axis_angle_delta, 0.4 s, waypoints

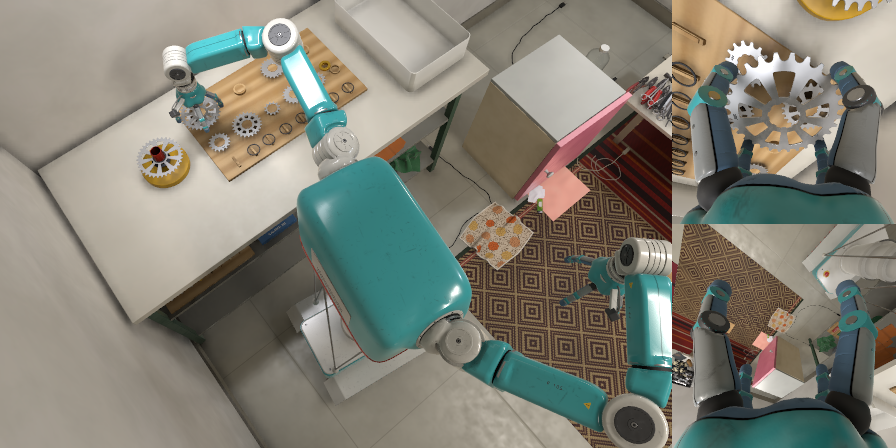R 376 -304 282, 0 0 -100, 0 100 0, 126, tips 0 -73 123, 72 0 123, 0 72 123, -72 0 123. L -195 694 116, 0 -1 -100, -100 10 0, 120, tips 0 66 124, 66 0 124, 0 -67 124, -67 0 124. Base. Camera -237 -268 1332, 17 33 -93, 87 -49 -1

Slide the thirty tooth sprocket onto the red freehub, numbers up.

right position: 0.0 0.0 0.0; ring: 0.0 0.0 0.0
left position: -9.6 -3.1 0.7; rotation: -0.01 -0.01 1.00 5.7; gripper: 10.5; thumb: 0.0 -0.4 0.1; index: -0.7 0.2 0.1; middle: 0.0 0.7 0.2; ring: 0.7 0.2 0.1
base: 0.0 0.0 0.0
